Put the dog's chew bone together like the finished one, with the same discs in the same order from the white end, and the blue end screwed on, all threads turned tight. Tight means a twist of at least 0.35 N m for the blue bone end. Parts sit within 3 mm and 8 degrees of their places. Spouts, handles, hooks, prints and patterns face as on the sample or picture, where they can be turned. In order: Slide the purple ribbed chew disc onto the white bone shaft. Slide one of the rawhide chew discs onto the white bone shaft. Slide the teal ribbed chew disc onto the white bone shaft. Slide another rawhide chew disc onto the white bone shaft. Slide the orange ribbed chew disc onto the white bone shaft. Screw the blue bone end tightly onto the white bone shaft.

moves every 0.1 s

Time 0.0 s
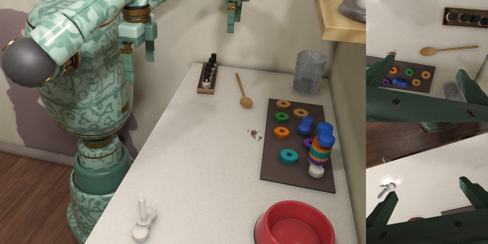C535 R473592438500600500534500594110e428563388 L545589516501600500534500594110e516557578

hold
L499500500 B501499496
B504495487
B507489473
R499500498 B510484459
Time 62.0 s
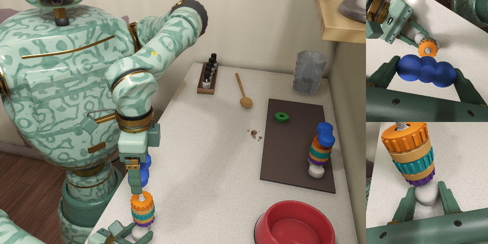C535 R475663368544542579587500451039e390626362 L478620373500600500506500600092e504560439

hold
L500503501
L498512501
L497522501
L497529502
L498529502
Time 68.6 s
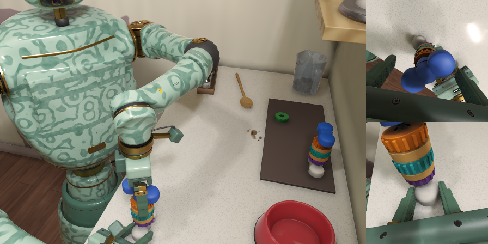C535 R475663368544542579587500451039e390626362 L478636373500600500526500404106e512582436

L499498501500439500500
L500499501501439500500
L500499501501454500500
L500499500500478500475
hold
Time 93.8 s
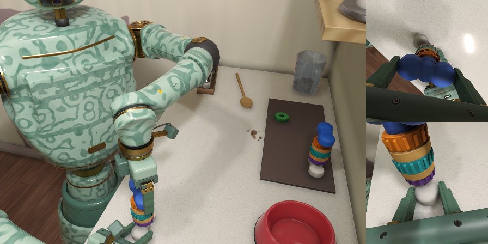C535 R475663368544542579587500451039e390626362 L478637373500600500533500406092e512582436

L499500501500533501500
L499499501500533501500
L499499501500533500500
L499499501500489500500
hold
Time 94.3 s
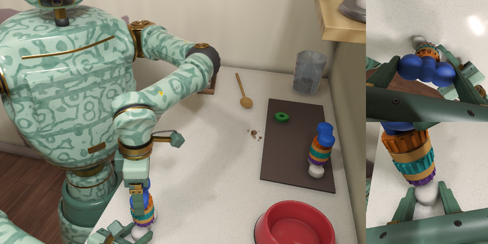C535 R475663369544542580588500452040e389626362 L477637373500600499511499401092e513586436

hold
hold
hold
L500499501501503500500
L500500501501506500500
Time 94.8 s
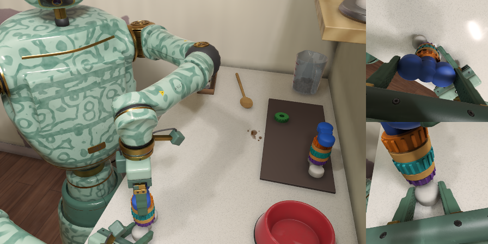C535 R475663368545542579587501451039e390626362 L478637373500600499511499401092e513585436

L499500501501506500500
hold
hold
L499499502501502500500
hold
R499499501500499500531 L499499502501502500518
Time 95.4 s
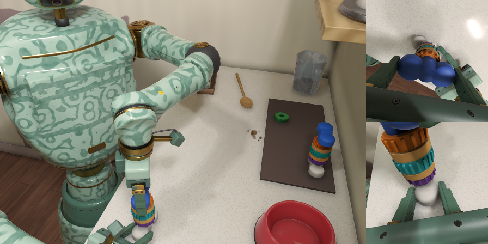C535 R475663368545542579587500450039e389627362 L478637373500600499508499400092e513585436

hold
hold
hold
R499499500 L500499500
R497494495 L500492500
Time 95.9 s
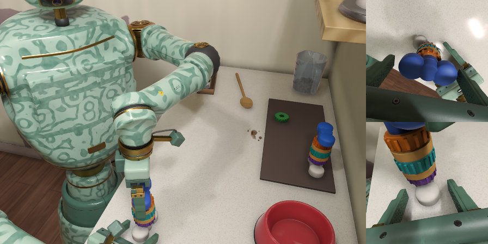C535 R475663368545542579587500451070e389626362 L478637373500600500507500400110e512585436

R494488489 L500482500
R490480483 L499472501
R487475478 L499464501
R485472475 L500461500
R486473475 L500462500
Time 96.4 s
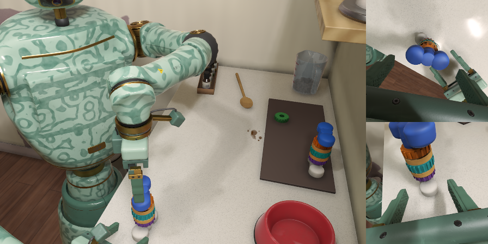C535 R470654360545542579587500451070e387620358 L477624373500600500507500400110e510576436

R489478480 L500468500
R492484486 L500477501
R495491493 L500488501
hold
hold
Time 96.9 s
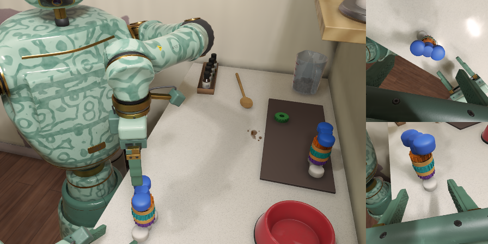C535 R465646352545542579587500451070e387615357 L478612373500600500507500400110e508570437

hold
hold
hold
hold
R500500501
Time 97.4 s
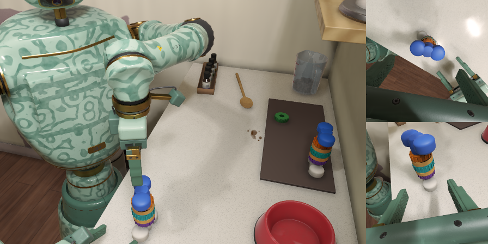C535 R465646352545542579587500451070e387615357 L478612373500600500507500400110e508570437

hold
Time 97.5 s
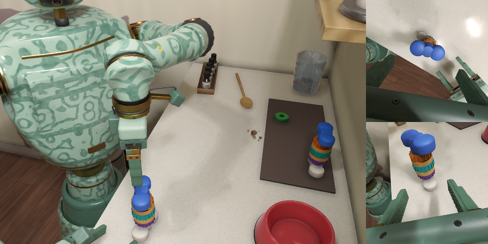C535 R466646352545542579587500451070e387615357 L478612373500600500507500400110e508570437

hold
hold
hold
hold
hold
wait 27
done
